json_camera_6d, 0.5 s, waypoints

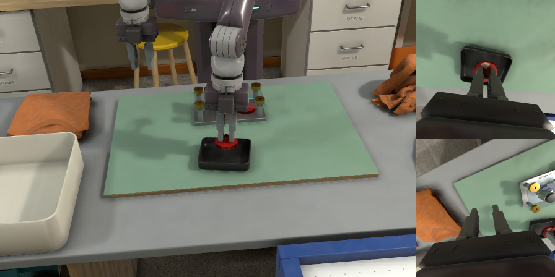R -171 -196 1257, 5 80 59, 99 3 -13, 32. L 43 -10 1121, 1 86 51, 99 5 -9, 15. Base. Camera 1493, -5 -80 -59
{"right": {"position": [-0.171, -0.196, 1.257], "rotation": [0.118, -0.596, 0.794, 0.992, 0.027, -0.127], "gripper": 0.032}, "left": {"position": [0.043, -0.010, 1.121], "rotation": [0.101, -0.511, 0.853, 0.995, 0.047, -0.090], "gripper": 0.015}, "base": [0.000, 0.000, 0.000]}

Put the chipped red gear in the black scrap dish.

{"right": {"position": [-0.170, -0.195, 1.256], "rotation": [0.127, -0.598, 0.791, 0.991, 0.037, -0.131], "gripper": 0.032}, "left": {"position": [0.045, 0.002, 1.130], "rotation": [0.101, -0.511, 0.853, 0.995, 0.047, -0.089], "gripper": 0.011}, "base": [0.000, 0.000, 0.000]}
